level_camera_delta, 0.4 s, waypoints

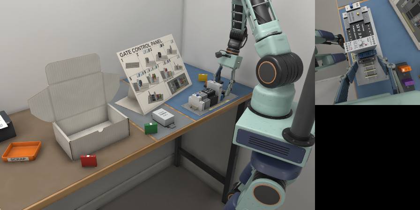R 320 573 1185, -23 95 -20, -65 0 76, 73. Base. Camera 617, 0 49 87, 100 0 0

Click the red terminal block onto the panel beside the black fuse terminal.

R500497500500500500500 B500500500
